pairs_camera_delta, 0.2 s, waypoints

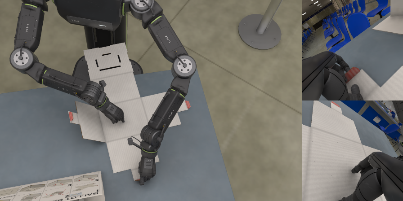R -153 74 1600, -6 44 90, 91 40 -13, 41, tips 12 2 105, 12 75 107, 5 37 56, -8 35 50, -18 34 45. L -46 311 1503, -25 55 80, -8 -83 55, 13, tips 14 -23 90, 14 -62 93, 5 -36 62, -8 -34 56, -18 -33 50. Base. Camera 1489, 6 -44 -90

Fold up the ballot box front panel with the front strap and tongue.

R: position x=-4 y=+6 z=+12 grip=-15 thumb thumb_x=+1 thumb_y=+5 thumb_z=+1 index index_x=+1 index_y=-4 index_z=+0 middle middle_x=+0 middle_y=+0 middle_z=-2 ring ring_x=+0 ring_y=+1 ring_z=-2 little little_x=+0 little_y=+1 little_z=-2 | L: position x=-3 y=-8 z=+6 rotation rx=+3.5 ry=-0.5 rz=+0.5 grip=-1 thumb thumb_x=+0 thumb_y=+3 thumb_z=+2 index index_x=+1 index_y=+9 index_z=-2 middle middle_x=+0 middle_y=-1 middle_z=+0 ring ring_x=+0 ring_y=+0 ring_z=+0 little little_x=+0 little_y=+0 little_z=+0 | base forward=+0 left=+0 turn_left=+0.0
